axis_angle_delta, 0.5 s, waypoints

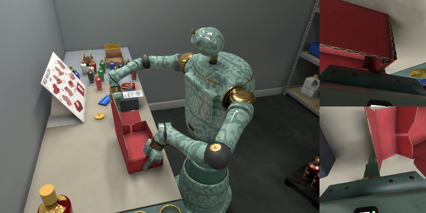R 497 -274 67, 3 41 -91, 5 91 41, 0. L 489 152 26, 47 -3 -88, 6 100 0, 10. Base. Camera 731 879 875, -33 -76 -56, -92 39 1

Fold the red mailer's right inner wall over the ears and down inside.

right position: 0.4 5.1 -1.8; rotation: -0.97 0.17 0.15 2.0
left position: 0.2 0.0 -0.9; rotation: -0.12 -0.99 0.10 1.8; gripper: 0.1
base: 0.0 0.0 0.0
